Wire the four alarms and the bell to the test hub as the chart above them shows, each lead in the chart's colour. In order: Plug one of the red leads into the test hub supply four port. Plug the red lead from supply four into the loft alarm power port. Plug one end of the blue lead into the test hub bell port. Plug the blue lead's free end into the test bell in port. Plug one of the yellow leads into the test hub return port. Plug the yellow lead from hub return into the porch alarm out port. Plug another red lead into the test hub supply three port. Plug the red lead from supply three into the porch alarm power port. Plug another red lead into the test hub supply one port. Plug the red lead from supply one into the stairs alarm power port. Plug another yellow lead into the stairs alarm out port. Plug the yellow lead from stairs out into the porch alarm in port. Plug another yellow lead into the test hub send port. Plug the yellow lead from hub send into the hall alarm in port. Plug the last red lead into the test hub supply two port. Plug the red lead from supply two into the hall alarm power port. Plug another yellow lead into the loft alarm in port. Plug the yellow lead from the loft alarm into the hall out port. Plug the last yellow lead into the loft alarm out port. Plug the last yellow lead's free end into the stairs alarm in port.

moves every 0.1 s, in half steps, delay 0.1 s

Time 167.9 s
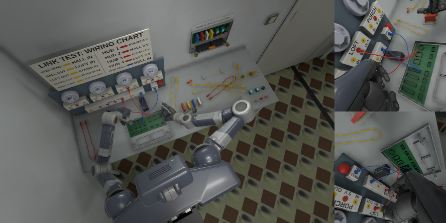C570 R485810372432501573481596481016t515525624i515569625m506543574r490540566l478540559e588743336 L428817351495599484471483406014t517473607i517433608m506457574r490460566l478461560e401800271

Rt500496501i499505501
Rt500485502i499517502
Rt500472501i500526501
Rt500469498i500530497
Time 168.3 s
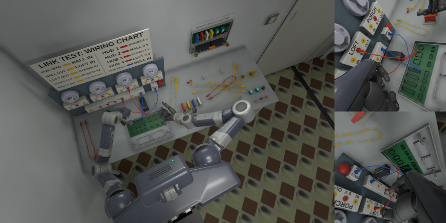C570 R485810372432501573481596481038t515511626i514585628m506543574r490540566l478540559e588743336 L428816351495599484471483406014t517473607i517433608m506457574r490460566l478461560e401800271

Rt500476497i501520496
hold
Rt500495499
hold
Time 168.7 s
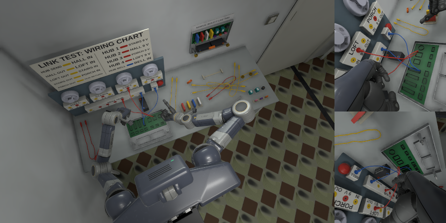C570 R485810372432501573481596481072t515488623i515605624m506543574r490540566l478540559e588743336 L428816351495599484471483406014t517473607i517433608m506457574r490460566l478461560e401800271

hold
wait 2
Lt500501501i499499502
Lt501506509i498491511
Lt500520517i497477517
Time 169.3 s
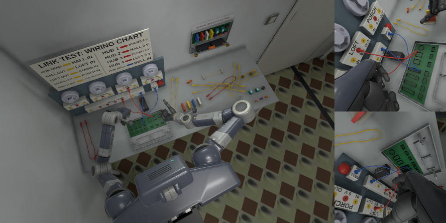C570 R485810372432501573481596481072t515488623i515605624m506543574r490540566l478540559e588743336 L428816351495599484471483406017t518475609i516430612m506457574r490460566l478461560e401800271

Lt499531515i498469513
Lt500530507i500475505
Lt498520500
Li501494499
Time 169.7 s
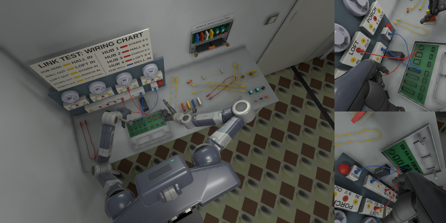C570 R485810372432501573481596481072t515488623i515605624m506543574r490540566l478540559e588743336 L428816351495599484471483406066t517508624i515398625m506457574r490460566l478461560e401800271

Lt498504499
hold
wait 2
B500499502
B497494508
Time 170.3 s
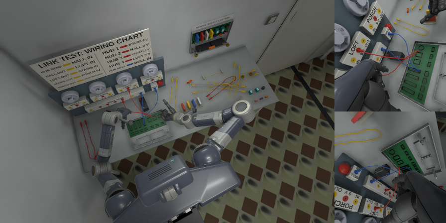C570 R485810372432501573481596481072t515488623i515605624m506543574r490540566l478540559e588743337 L428816350495599484471483406072t515512623i515395624m506457574r490460566l478461560e401800271

B494486520
B490476532
R508498498502500501500 B487468544
B484460553
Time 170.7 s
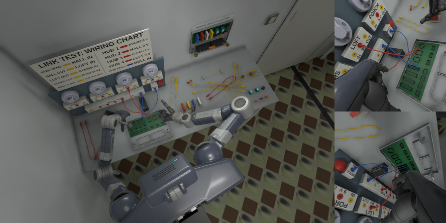C570 R482810370425501567483597480072t515488623i515605624m506543574r490540566l478540559e589743345 L427817344497599484480483403072t515512623i515395624m506457574r490460566l478461560e409800262

B482454561
B481450568
B481447573
B480445575
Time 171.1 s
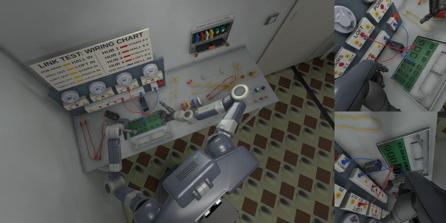C570 R480810368415500553486597478072t515488623i515605624m506543574r490540566l478540559e589743359 L430816332500599483497483401072t515512623i515395624m506456574r490460566l478461560e423800251

B479444575
B480446572
B481449568
B483454562
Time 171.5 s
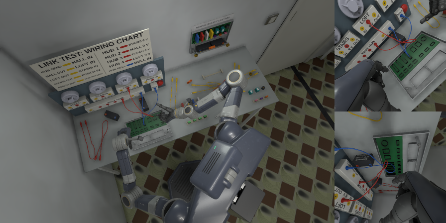C570 R477810364405500530492597475072t515488623i515605624m506543574r490540566l478540559e583743385 L437816317504599484522483404072t515512623i515395624m506456574r490460566l478461560e454800235

B485460554
B487468544
B490476534
B494485522
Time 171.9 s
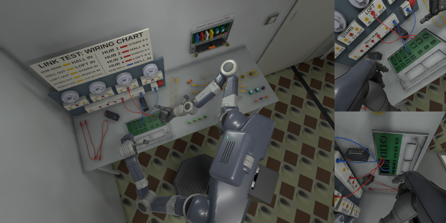C570 R475810362401500516496596474072t515488623i515605624m506543574r490540566l478540559e577743397 L443816310506599484535483408072t515512623i515395624m506456574r490460566l478461560e471800230

B497494509
hold
hold
hold
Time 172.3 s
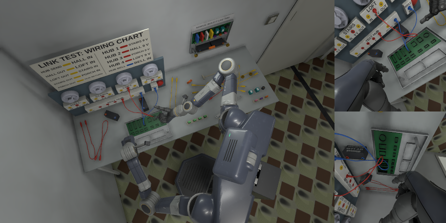C570 R474810361401500514497597474072t515488623i515605624m506543574r490540566l478540559e576743398 L443817308507599485537483409072t515512623i515395624m506456574r490460566l478461560e473800230

hold
hold
hold
hold
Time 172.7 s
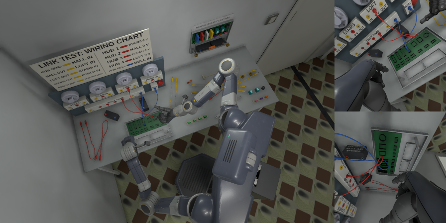C570 R474810361401500514497597474072t515488623i515605624m506543574r490540566l478540559e576743398 L443816308506599484537483409072t515512623i515395624m506456574r490460566l478461560e473800230

hold
hold
hold
hold
hold
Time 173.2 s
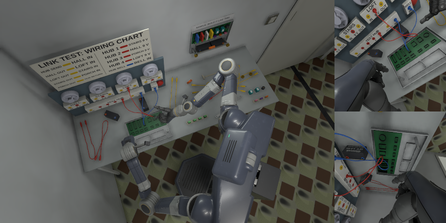C570 R474810361401500514497597474072t515488623i515605624m506543574r490540566l478540559e576743398 L443816308507599484537483409072t515512623i515395624m506456574r490460566l478461560e473800230

hold
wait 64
R509500507494508502500t500508502i500487502 L502500499498506505500t500487502i500506502
R519500520490516507500t500513502i500482498 L502500499495516513500t500482502i500511502
R534502540481530512500t500513501i500484496 L504500498488528523500t500483501i500512501
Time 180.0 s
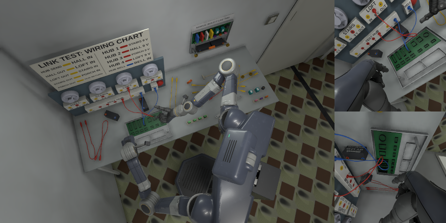C570 R475810362401500517495596472069t515489623i515603624m506543574r490540566l478540559e578745398 L443817308505599484535483408069t515510623i515396624m506456574r490460566l478461560e473800230

R546504557472542516500t500510500i500488486 L504504498483538531500t500488500i500511500
R551504565468548518500i501489485 L504504500481544536500t500487500i500509499
R550502568467550520500i501490488 L502506499481546536500t500484500i500511500
R550504566465552521500t500500497i501490495 L501508497481548536500t500486500i500511500
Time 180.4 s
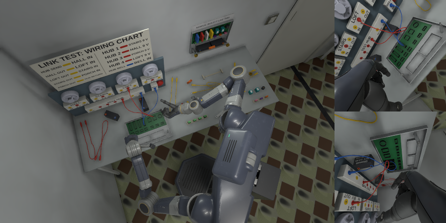C570 R484811375411496545475588459042t515505626i516580612m506543574r490540566l478540559e598761395 L442817308478594475514477404041t515490624i515411626m506456574r490460566l478461560e471798230

R548506567465552519500t500504493i501490499 L500508496481548538500t500490500i500512500
R543506566464548517500t501511485i501490500 L500508494480546539500t500499500i500512500e492490482
R541510565462548518500t501511484i501495500 L500508494479546537500t500499500i500505500e493488479
R538516564459546517500t501510488i501497500 L500508494481546536500t500499500i500505500e496492476
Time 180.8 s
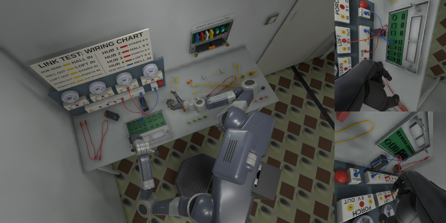C570 R497813394438503579443567453027t516513615i517566608m506543574r490540566l478540559e616780381 L441819308439576477485460410020t515477625i515428626m506457574r490460566l478461560e469796226

R535518563458546518500t501509494i500499500 L500510494481548536500t500496499i500504499
R533518562458544518500t501510498 L500510494481548538500t501489497i501512497m500500498r500500498l500500498
R533518562458544518500t500504500i500499500 L499508492481546538500t500496499i500504499m499500500r499500500l501500500
R534518564458544518500t500501500i501496499m500500498r500500498l501500499 L499510492481546536500t501491498i501509498m500500498r500499498l501500498
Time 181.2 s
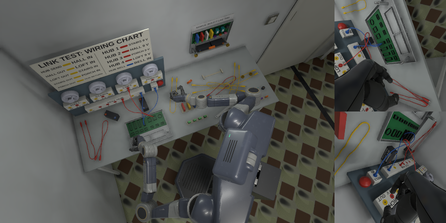C570 R505818409466525591419542459015t517524606i518565608m506543574r490540566l478540559e619787375 L439820308414552494469441426009t516470623i516436624m506457573r490460565l478461559e469795219

R534518566458544518500t500503500i500499500m500500501r500500501l501499501 L497510493479548537500t500502501i500498501m500500501r500500501l500500501
R530518566458544518500t501504500i500501500m500500501r500500501 L494510492479548537500t499506502i499495502
R523518564458544518500t500505500r500500501 L493510490481546536500t499508502m500500502e496474454
R509520563455542517500t500501499i500499499m500500499r500500499l500500499 L493508490481546538500
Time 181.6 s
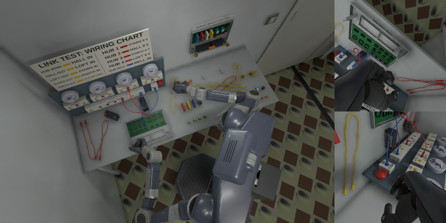C570 R512823422489548587405522476012t517527607i518564607m506543574r490540566l479539560e618789375 L438821308406529518466423446009t516470624i516435625m506457573r490460565l478461559e469793212

R495524561455542517500t500501500i499500500m500501500r499500500l500501500 L492508491481546538500
R486526558455542517500t500501499i500498499m500500499r500500499l500500499 L492508491480546535500
R479530559455540517500t501504499i501496499m500500497r500500497l500500498 L492508491481542532500
R477530560455540517500t501500500i500501500m500500501r500500501l500500501 L495504493487532525500
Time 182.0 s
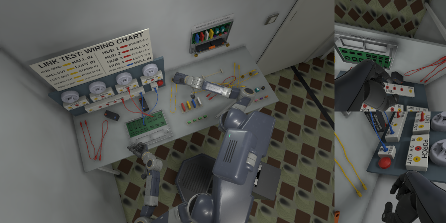C570 R513830435506576565400505504010t517529606i518564607m506544574r490540566l479539559e609791380 L436822307412508548476408470016t515475625i515432626m506457574r490460566l478461560e469785202

R479530559455540517500t500499501r500500501l500500501 L498502494494520516500
R477532558457538516500i499503501m500500502 L498500496496510506500
R469538554463532516500
R460548543474524511500 L502500499500500500500
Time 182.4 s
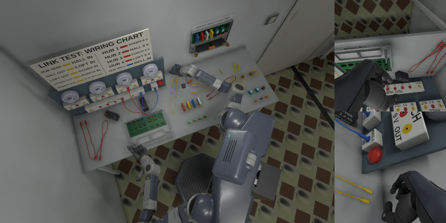C570 R507838447511594531406500533010t518529606i518565607m506544574r490540566l479539560e595791387 L435823307421500562484403480016t515475625i515432626m506457574r490460566l478461560e468781198

R454558530485516506500
R466562517493508503500
R483560507e462512497
R496546502503500501500e481510495
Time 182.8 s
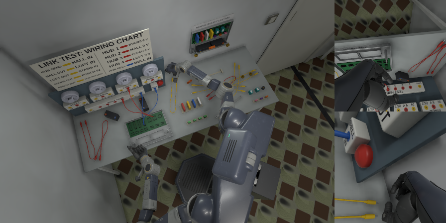C570 R498853455508599514411501546010t517529606i518565607m506543574r490540566l479539560e578793389 L435823307421501562484403480016t515475625i515432626m506457574r490460566l478461560e468781198

R501530497e489508494
R503514497
hold
hold
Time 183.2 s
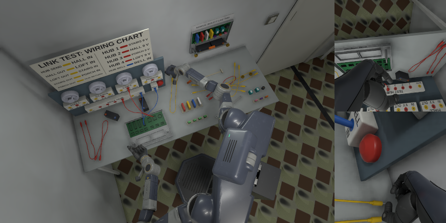C570 R497859455508599515411500546010t517529606i518565607m506543574r490540566l479539560e577794388 L436823307421500562484403480016t515475625i515432626m506457574r490460566l478461560e468780198

hold
L501498497
hold
R502496499
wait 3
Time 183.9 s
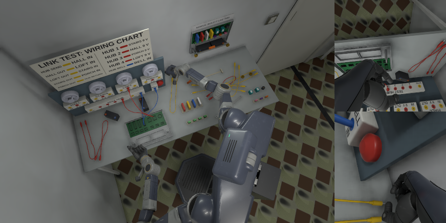C570 R497859455508598515411500546010t517529606i518565607m506543574r490540566l479539560e577794388 L435823307421500562484403480016t515475625i515432626m506457574r490460566l478461560e468780198

R501510497
R504524498
R506534498
R504538498
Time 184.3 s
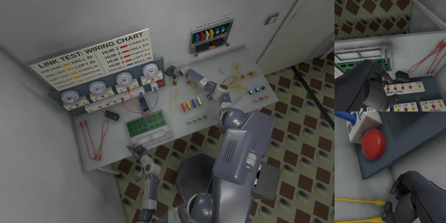C570 R498864455508598515411500546010t517529606i518565607m506543574r490540566l479539560e575796387 L435823307421500562484403480016t515475625i515432626m506457574r490460566l478461560e468780198

R502534499
R499528498
R496516502
R494508500
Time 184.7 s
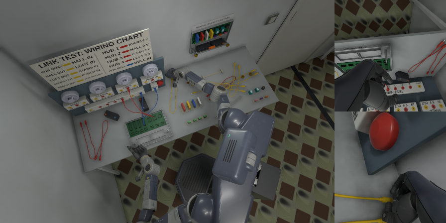C570 R498870455508599515411500546010t517529606i518565607m506543574r490540566l479539560e573798386 L435823307421500562484403480016t515475625i515432626m506457574r490460566l478461560e468780198

hold
R502502499
hold
hold
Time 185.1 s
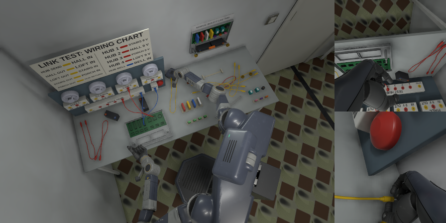C570 R497871456508598515411500546010t517529606i518565607m506543574r490540566l479539560e570798386 L435823307421500562484403480016t515475625i515432626m506457574r490460566l478461560e468780198

hold
hold
hold
hold
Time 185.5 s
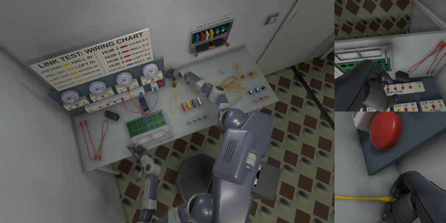C570 R497871456508598515411500546010t517529606i518565607m506543574r490540566l479539560e570798386 L435823307421500562484403480016t515475625i515432626m506457574r490460566l478461560e468780198

hold
Rt500501500
Rt500505500i500495500
hold
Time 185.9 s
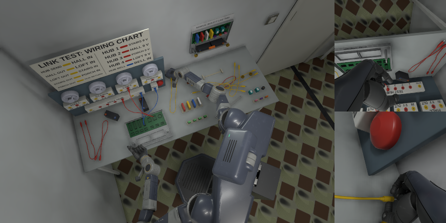C570 R497871456508598515411500546008t517530606i518564608m506543574r490540566l479539560e570798386 L435823307421500562484403480016t515475625i515432626m506457574r490460566l478461560e468780198

hold
Ri500495500
hold
Rt501500498i501497498
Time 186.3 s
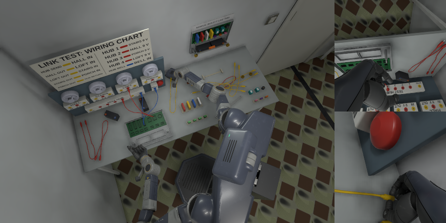C570 R497871456508598515411500546003t517534607i518559608m506543574r490540566l479539560e570798386 L435823307421500562484403480016t515475625i515432626m506457574r490460566l478461560e468780198

Rt501505496i501494496m500500497r500500497l500500498
Rt501510494i502490494l501500497
R501494497t501510495m500500497r500500497 L500496506
R501488497t501511496i502488494m500500497r500500497l501501497 L500494522500504500500
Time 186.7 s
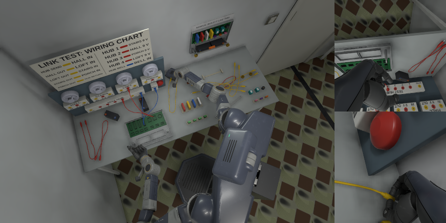C570 R497871456508598515411500546000t518535604i518557607m506543571r490540563l479539557e571798386 L435823308421500562484403480016t515475625i515432626m506457574r490460566l478461560e468780199

R505474496t501511496m500500497r500500497 L498490546500510500500
R508458492i503488493m500500497r500500497l500500498 L494486574500514500500
R512442488t501512494i503487492m500500497r500500497l500500498e539484510 L495482591500518500500
R518428481m500500497l500500498e548480510 L496480599500520500500
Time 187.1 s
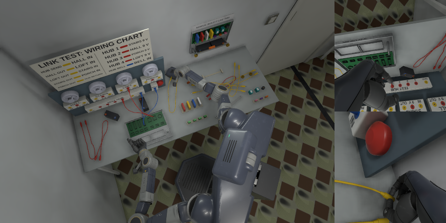C570 R498862455508598516411500546000t518536605i518557608m507543567r490540560l479540554e577796387 L434820324428501569482403482016t515475625i515432626m506457574r490460566l478461560e462775212

R522418471e552482506 L506478595500520500500
R522408460t501511495m500500497r500501498l500501498e552482504 L521478587503520501500
R521404452e549480503 L545480575503520501500
R521402448499498498500e543476504 L568480563500518500500
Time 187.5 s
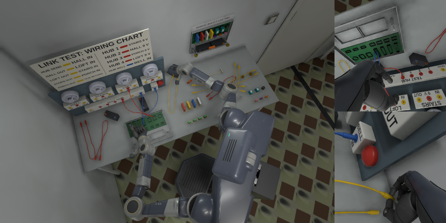C570 R503843447508598516411499546000t518536606i518557608m507543564r490541557l478541552e589792388 L439816344439500579480403484016t515475625i515432626m506457574r490460566l478461560e459769228

R514408440495488498500m500501499r500501499l500501499e533474506 L582480554500518500500
R504416433491476499500e523472508 L588482554500518500500
R491426421488464498500e511472511 L588486554500516500500
R482434412484452498500m500501500r499502499e495472515 L588488554500514500500
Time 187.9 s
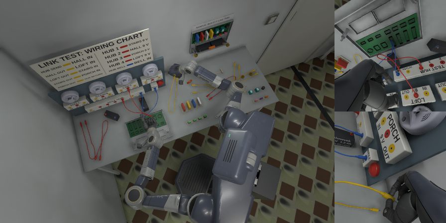C570 R504825433506599513405502531000t519536606i518557608m507544563r490541556l478542551e596787389 L458812358450500587478403487016t515475625i515432626m506457574r490460566l478461560e460767240

R471446410484448498500e479476517 L590496549500510500500
R460456415488452497500e465478519 L591502546500506500500
R442478420491460495500e448484520 L590506542
R424500428498472494500e430488519 L584504538
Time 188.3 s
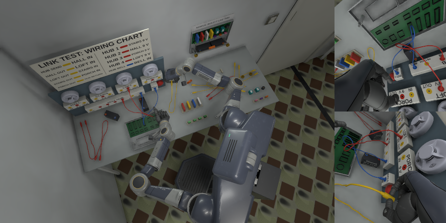C570 R495817415506600506400506496000t519536606i518557608m507545563r490543556l478542551e589782393 L478813369455500589477403489016t515475625i515432626m506457574r490460566l478461560e465771255

R414516434503480492500e419492515 L564502529
R411522438506482493500e411490511 L543500519
R411524438506484493500e411490505 L523498508
R414522441506486493500e408492498
